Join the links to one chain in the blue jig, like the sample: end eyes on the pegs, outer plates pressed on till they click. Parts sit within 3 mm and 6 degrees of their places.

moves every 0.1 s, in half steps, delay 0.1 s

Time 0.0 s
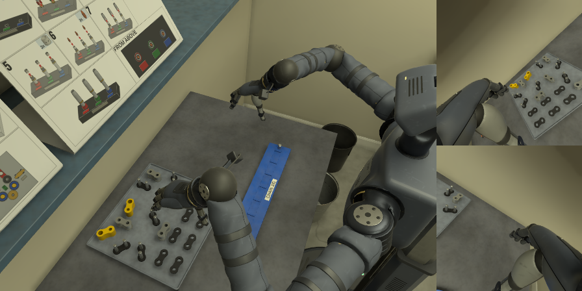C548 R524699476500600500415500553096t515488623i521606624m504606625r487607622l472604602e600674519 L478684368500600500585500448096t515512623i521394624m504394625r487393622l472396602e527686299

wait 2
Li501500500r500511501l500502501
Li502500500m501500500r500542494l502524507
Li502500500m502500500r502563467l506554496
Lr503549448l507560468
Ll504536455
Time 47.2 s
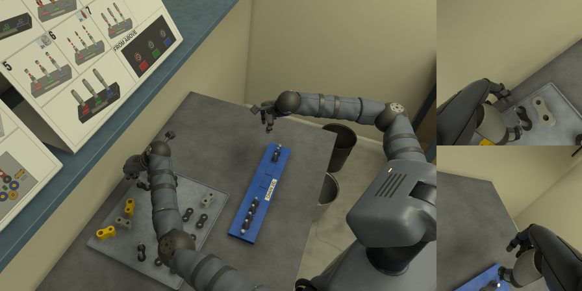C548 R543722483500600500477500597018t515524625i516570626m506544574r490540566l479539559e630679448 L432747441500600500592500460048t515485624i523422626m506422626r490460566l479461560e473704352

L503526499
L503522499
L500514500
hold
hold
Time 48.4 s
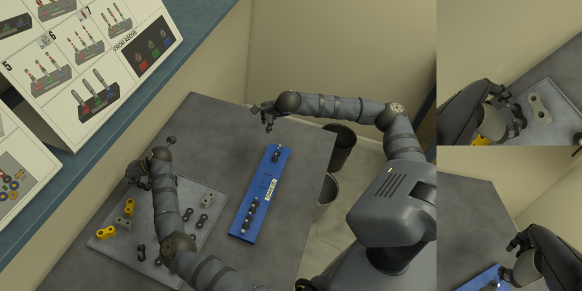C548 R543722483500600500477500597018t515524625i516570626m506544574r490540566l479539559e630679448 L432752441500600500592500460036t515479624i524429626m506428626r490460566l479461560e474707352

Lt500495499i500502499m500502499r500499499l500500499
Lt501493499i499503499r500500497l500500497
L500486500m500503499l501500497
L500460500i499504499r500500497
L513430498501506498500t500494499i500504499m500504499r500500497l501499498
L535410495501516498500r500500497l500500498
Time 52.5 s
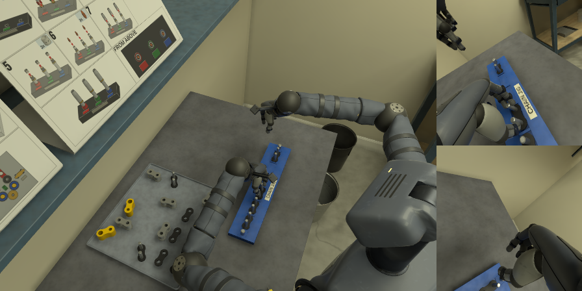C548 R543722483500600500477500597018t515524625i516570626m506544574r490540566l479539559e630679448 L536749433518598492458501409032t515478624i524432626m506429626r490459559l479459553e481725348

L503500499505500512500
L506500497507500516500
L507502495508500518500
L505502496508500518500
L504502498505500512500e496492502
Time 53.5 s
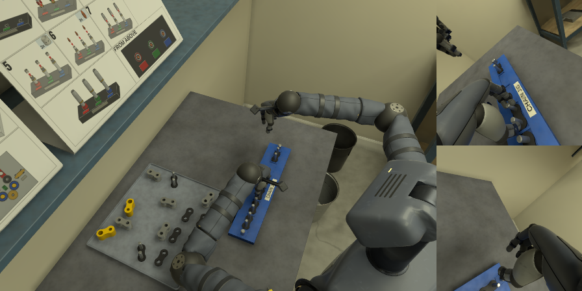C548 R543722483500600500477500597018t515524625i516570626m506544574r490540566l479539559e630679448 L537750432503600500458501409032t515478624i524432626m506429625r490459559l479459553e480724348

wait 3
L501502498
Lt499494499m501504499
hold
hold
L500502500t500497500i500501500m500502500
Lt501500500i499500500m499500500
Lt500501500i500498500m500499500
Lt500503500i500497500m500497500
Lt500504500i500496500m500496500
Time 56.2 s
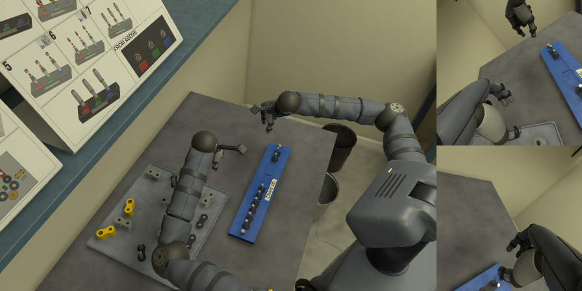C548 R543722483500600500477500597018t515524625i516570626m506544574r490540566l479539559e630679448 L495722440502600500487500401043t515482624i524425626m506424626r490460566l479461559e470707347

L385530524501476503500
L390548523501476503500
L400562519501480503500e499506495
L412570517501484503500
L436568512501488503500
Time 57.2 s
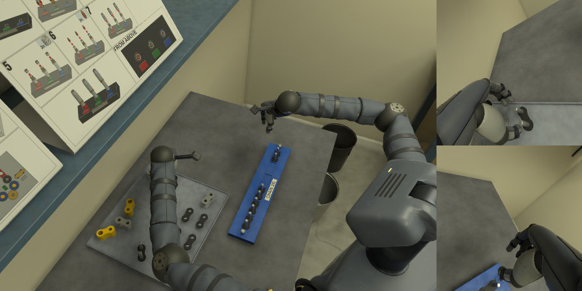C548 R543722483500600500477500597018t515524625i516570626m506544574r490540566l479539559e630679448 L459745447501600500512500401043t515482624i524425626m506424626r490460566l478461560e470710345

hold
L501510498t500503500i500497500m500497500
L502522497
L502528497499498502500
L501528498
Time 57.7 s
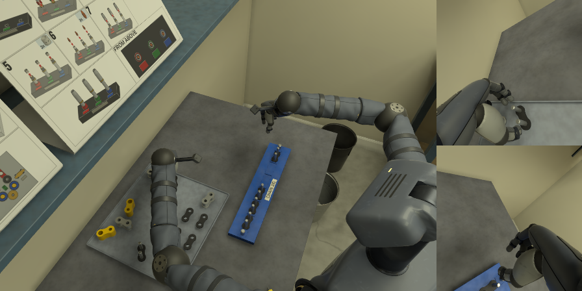C548 R543722483500600500477500597018t515524625i516570626m506544574r490540566l479539559e630679448 L459748447500600500512500401047t514484624i524422626m506422626r490460566l478461560e470711344

L503522499500500500500
L500514500
hold
hold
hold
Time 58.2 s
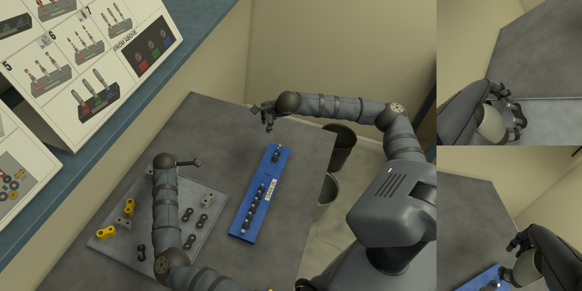C548 R543722483500600500477500597018t515524625i516570626m506544574r490540566l479539559e630679448 L459752447500600500512500401048t514485624i524422626m506421626r490460566l478461560e471713344

hold
Lt501495500i500505500m500505500
Lt501494500i500506500m500506500
Li500506500m500506500
Lt500496500i500506500m500506500
Lt500496500i500506500m500503500
Lt499500500i500502499
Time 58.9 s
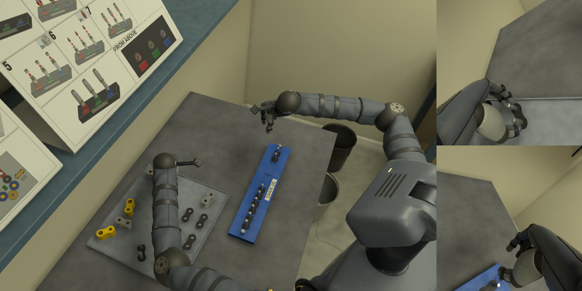C548 R543722483500600500477500597018t515524625i516570626m506544574r490540566l479539559e630679448 L459752447500600500512500401035t515479624i524430626m506429626r490460566l478461560e471713344

Lt500495499i499502499m500503499r500499498l501500499
Lt501494499i499502499m500503498r500500497l501500497
L500496500t501493499i499504500m500504499r500500497
L500476500m500504499r500500497l500500497
L504450500r500500497
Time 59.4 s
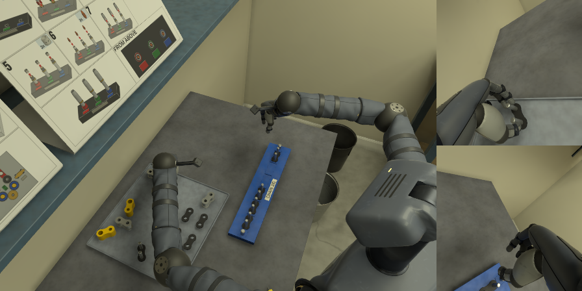C548 R543722483500600500477500597018t515524625i516570626m506544574r490540566l479539559e630679448 L459752447500600500512500401033t515478624i524431626m506429626r490460563l479461557e471713344

L519422499501504498500r500500497l500500498
L539408500499508497500
L567410499498512496500i500503499r500499498l500499498e497464514
L591424502499518495500e502470517
L606442501499520495500
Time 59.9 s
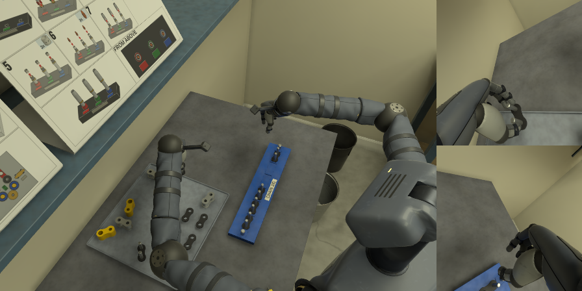C548 R543722483500600500477500597018t515524625i516570626m506544574r490540566l479539559e630679448 L470731447502600499505499400033t515479624i524431626m506430626r490460560l478460554e469706346

L613456500497522494500m500503499r500499499
L616472499495522493500
L619486501495524493500
L622496501497524494500
L622504501497524494500
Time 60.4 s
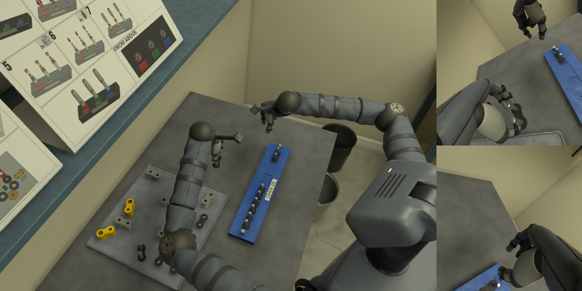C548 R543722483500600500477500597018t515524625i516570626m506544574r490540566l479539559e630679448 L501722447507600496484497401033t515479624i524431626m506430625r490459559l478460553e474704353

L620514500497522494500
L617524500495520493500
L615538501497520494500e543518529
L606552501496518495500
L578570501498512496500
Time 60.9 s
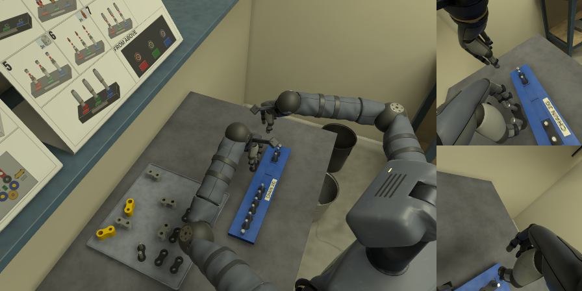C548 R543722483500600500477500597018t515524625i516570626m506544574r490540566l479539559e630679448 L533729447511599491464495407033t515478624i524431626m506430625r490459559l478460553e485708362

L547582499499506497500
L520572498
L505552499
L497526501
L498508499
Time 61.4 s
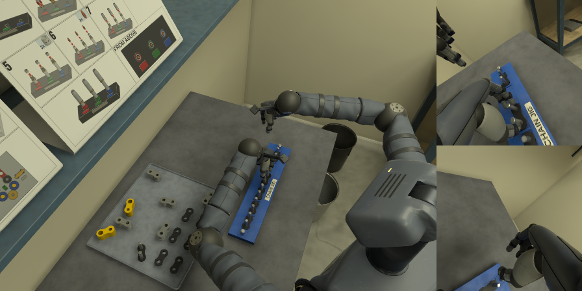C548 R543722483500600500477500597018t515524625i516570626m506544574r490540566l479539559e630679448 L543747447512599489460494408033t515478624i524431626m506430625r490459559l478460553e491717362

hold
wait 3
L500498500
L499498502
L499498502500502500500
L500498500
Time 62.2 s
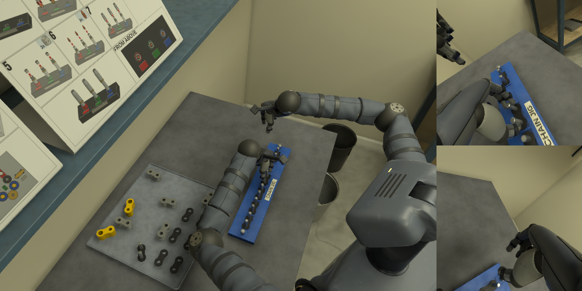C548 R543722483500600500477500597018t515524625i516570626m506544574r490540566l479539559e630679448 L542747447512599489461494408033t515478624i524431626m506430625r490459559l478460553e491718362

hold
hold
L500500500499498497500
L502500501498498496500
L500506500
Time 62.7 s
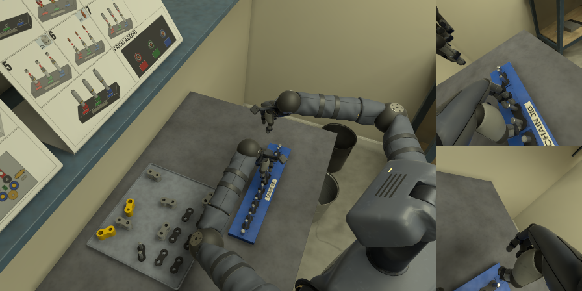C548 R543722483500600500477500597018t515524625i516570626m506544574r490540566l479539559e630679448 L542747447513598488460495408033t515478624i524431626m506430625r490459559l478460553e491718362

L500508500498500499500
L500510500
L502506501
L501504503
L501500503503500499500
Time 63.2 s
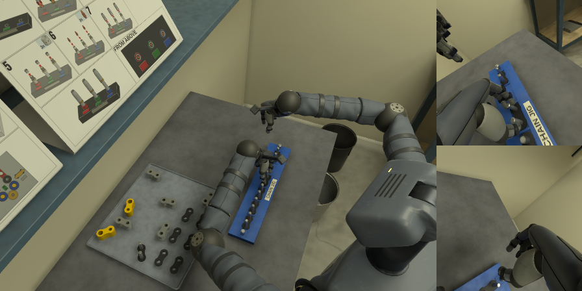C548 R543722483500600500477500597018t515524625i516570626m506544574r490540566l479539559e630679448 L543749447514598487460494408033t515478624i524431626m506430625r490459559l478460553e492719362

L500500500506500497500
L498500496509500496500
L495500497507500500500
L497500498506500506500
L501500498505500512500
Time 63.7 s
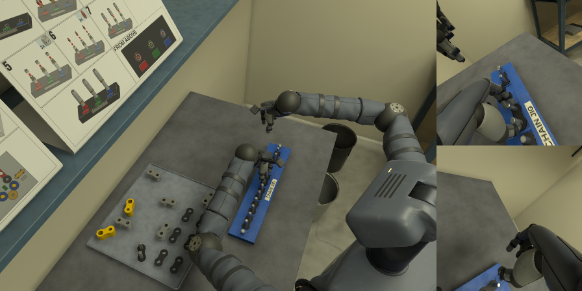C548 R543722483500600500477500597018t515524625i516570626m506544574r490540566l479539559e630679448 L542749448515599493460499408033t515478624i524431625m506430625r490459559l478460553e491720360

L506500497507500516500
L507500495508500518500
L505500496509500517500
L504502498505500512500
L503502499501500505500
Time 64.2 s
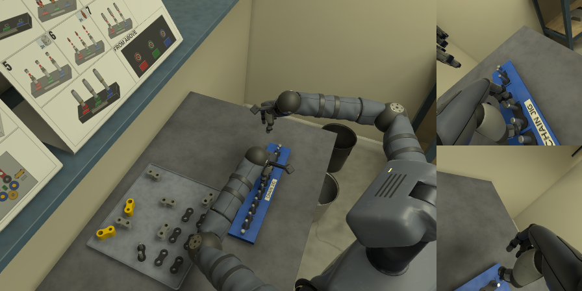C548 R543722483500600500477500597018t515524625i516570626m506544574r490540566l479539559e630679448 L543749447500600499461500408033t515478624i524431625m506430625r490459559l478460553e490720360

L503500499500500500500
L501500498499500495500
hold
L500500500
hold
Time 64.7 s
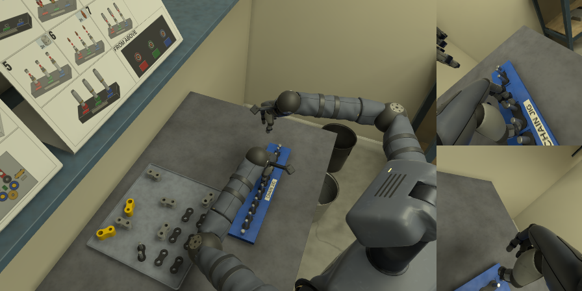C548 R543722483500600500477500597018t515524625i516570626m506544574r490540566l479539559e630679448 L543750447501600499461499408033t515478624i524431625m506430625r490459559l478460553e491720360

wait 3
Lt500497500i499502500m500501500
Lt500501500i500501500m500501500
Lt500501500i500498500m500498500
Lt500503500i500497500m500497500
Lt500503500i500496500m500496500
Lt500503500i500497500m500497500
Lt500501500i500496500m500498500r500500502l500500502
Lr500502503
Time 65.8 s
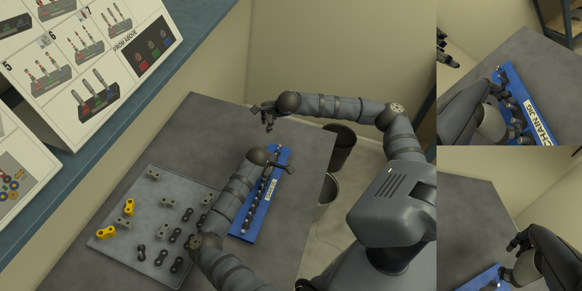C548 R543722483500600500477500597018t515524625i516570626m506544574r490540566l479539559e630679448 L543750447501600499461499408042t515483625i524427626m506425626r490459559l478460553e491720360

R497500494498492499500 L500486500t500499500i500499500r500502504
R490500485498480499500 L500462500l500500502
R483498477500464500500 L499436486r500500502
R479498472500452500500e517498498 L494418462500504500500r500500502l500500502e470466497
R482498471500452500500 L488414440501506503500r500500502e458466485
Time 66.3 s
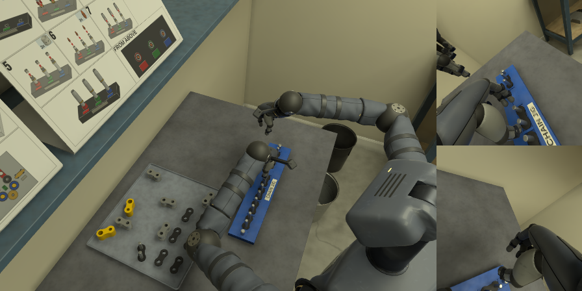C548 R540722479500600500458500591018t515524625i516570626m506544574r490540566l479539559e631680448 L543740445502600499460500408042t515482625i524425626m506425626r490461563l478460556e490717361

R484498475500462500500 L485420425501506503500l500500502e456474477
R487500483500476500500 L488438429502504501500r500499502l501501502e461482475
L490456446l501501502
L493474468499502502500
R502500501 L498490487497502501500
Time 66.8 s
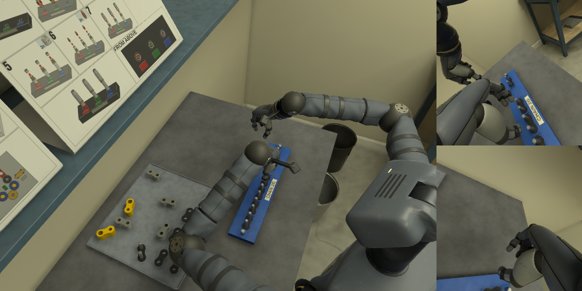C548 R537722475501600500437501578018t515524625i516570626m506544574r490540566l479539559e633680448 L540723429500600501457501410042t515482625i524425626m506425626r490460566l479461559e479711355

hold
hold
hold
B500500503
B500500512
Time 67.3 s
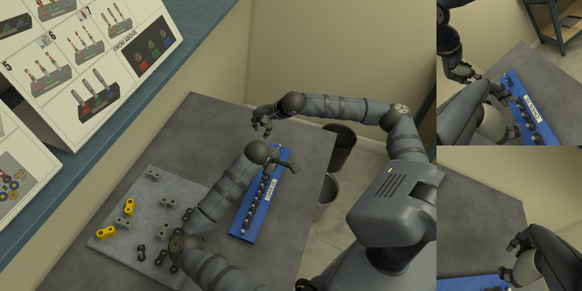C548 R537722475501600500438501578018t515524625i516570626m506544574r490540566l479539559e633680448 L540722428500600500456500410042t515482625i524425626m506425626r490460566l479461560e479710355

B500500524
R497500498 L497500498 B500500537
R495500497 B500500548
R495498497 B500500557
B500500564
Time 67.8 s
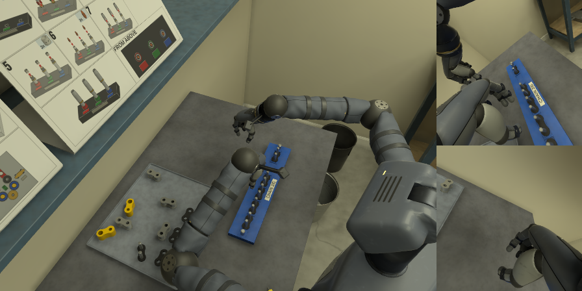C548 R518722467501600500428501570018t515524625i516570626m506544574r490540566l479539559e619680451 L526722421500600500468500405042t515482625i524425626m506425626r490460566l479461560e475710343

R499498497 L499498497 B500500571
R499500497 B500500575
B500500577
B500500577
L500500500500498500500 B500500575
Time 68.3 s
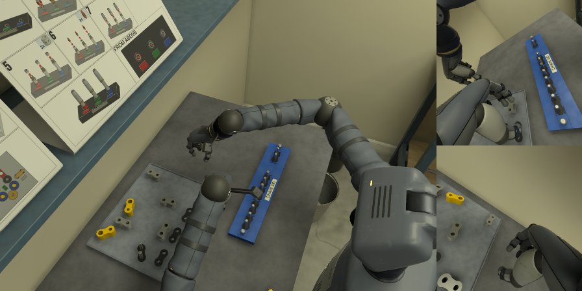C548 R480722442501600500412501548018t515524625i516570626m506544574r490540566l479539559e583680455 L501722400500600500495500400042t515482625i524425626m506425626r490460566l479461560e473710312

B500500570
B500500564
B500500556
B500500546
B500500535
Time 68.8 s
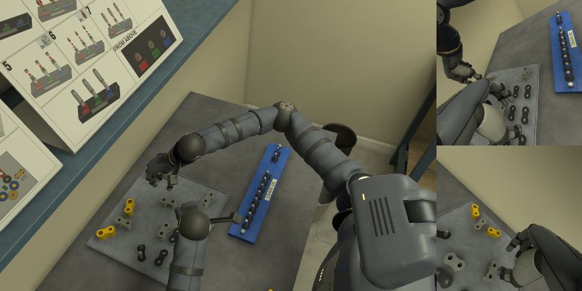C548 R453722412501600501403501525018t515524625i516570626m506544574r490540566l479539559e548680448 L484722376500600500520500402042t515482625i524425626m506425626r490460566l479461560e478710283

R502500504 L503500502 B500500523
L502500504 B500500511
R502500504 L502500504500502500500
hold
hold
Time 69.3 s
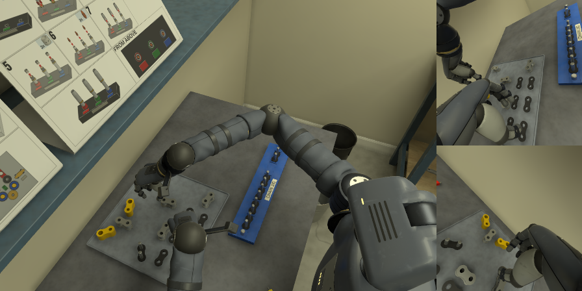C548 R448722404501600501402501519018t515524625i516570626m506544574r490540566l479539559e539680445 L481722370500600500525500403042t515482625i524425626m506425626r490460566l479461560e481710275

hold
R479514509500496500500 Lt500502500i500498500m500498500
R458530522500492500500 Lt500503500i500497500m500497500
R433548533500486500500
R417560540499482502500
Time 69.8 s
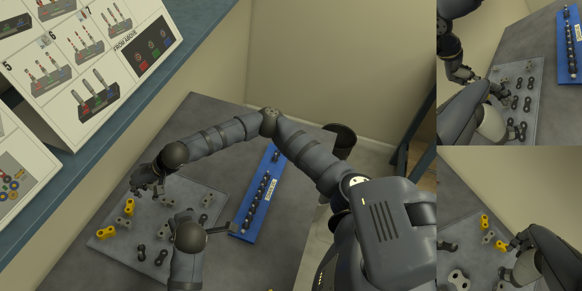C548 R442727407501600501401501515018t515524625i516570626m506544574r490540566l479539559e537681444 L481722370500600500525500403046t515484625i524423626m506423626r490460566l479461560e481710275

R414568541499482502500
R421570538499484502500
R449562524501488503500e466526467
R478550510
R494526503
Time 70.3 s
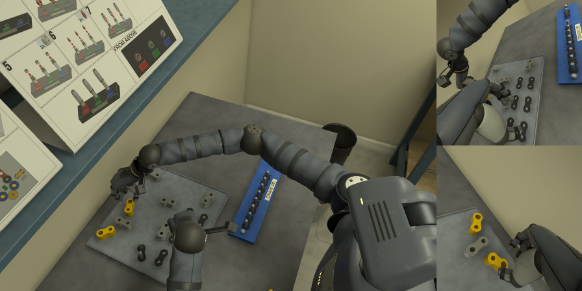C548 R424744416501600500400501501018t515524625i516570626m506544574r490540566l479539559e526690434 L481722370500600500525500403048t515485625i524422626m506422626r490460566l479461560e481710275

R499508502
hold
hold
R500516500
R502532501
R503540499
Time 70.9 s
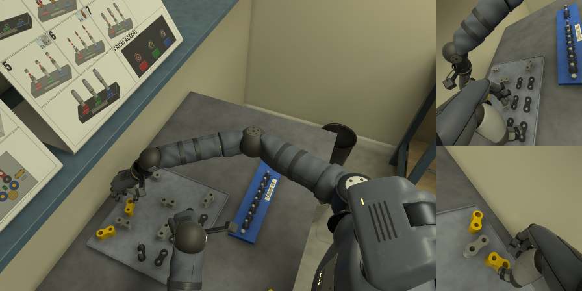C548 R423747417500600500400500501018t515524625i516570626m506544574r490540566l479539559e526692433 L481722370500600500525500403048t515485625i524422626m506422626r490460566l479461560e481710275

R501538498
R501530498
R500518500
R500510500
hold
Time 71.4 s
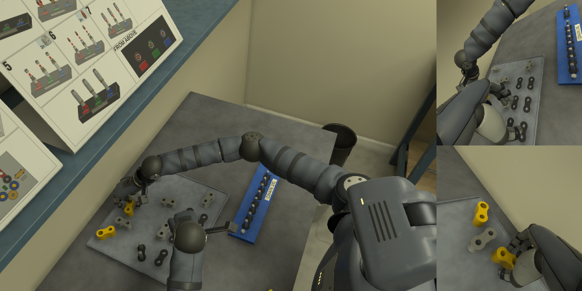C548 R424756417500600500400500501018t515524625i516570626m506544574r490540566l479539559e526697433 L481722370500600500525500403048t515485625i524422626m506422626r490460566l479461560e481710275

hold
hold
Rt500506500i500494500
hold
Rt500506500i500494500
Rt500505500i500494500
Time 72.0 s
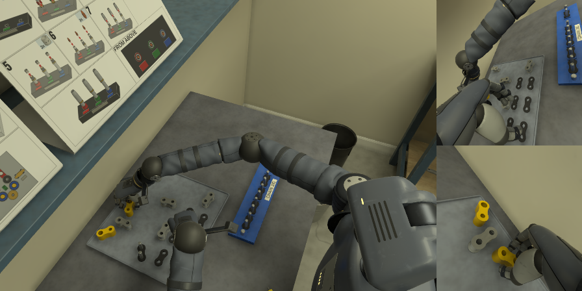C548 R424757416500600500400500501011t515529625i516565626m506544574r490540566l479539559e526697432 L481722370500600500525500403048t515485625i524422626m506422626r490460566l479461560e481710275

Rt500505500
Rt500501499i500496499
Rt500505498i501492497m500500499r500500499
Rt501510497i502488496m500500497r500500497l500500497
R500486500t501512497l501500497 L487500502
R501464498m500500497r500500497 L462500506500502500500
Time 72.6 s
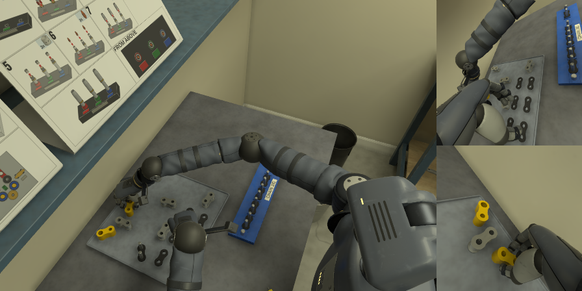C548 R424757417500600500400500501007t515531624i516562626m506544572r490540564l479539558e526697432 L480722370500600500525500403048t515485625i524422626m506422626r490460566l479461560e481710275

R507438500500496500500m500500497r500500497l501501498 L430502510
R520416498500490500500m500500497r500500497l500500498 L401506517500504500500
R541406496500480500500t501511497m500500497r500500497l500500498e535458539 L388520519500506500500
R567412495500466500500m500500497r500500497l500500498e552460550 L386540518502506501500
R582424494498460499500 L396560517501504503500
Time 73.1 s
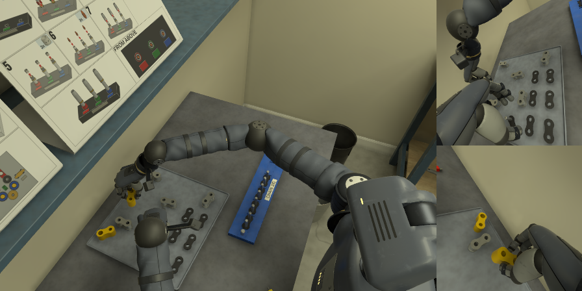C548 R430738416500600500400500490007t515531625i516562626m506544568r490540560l479540554e530690438 L457726374501600500521499402048t515485625i524422626m506422626r490460566l479461560e480707279

R582432494498462499500m500500497r500501498l500501498 L409576515501504503500
R567442495498470499500 L434574511
R549458496499480497500 L466564503
R529474494501490498500m500501498r499501499l500501499 L487542499
R512488495500496500500 L497520498
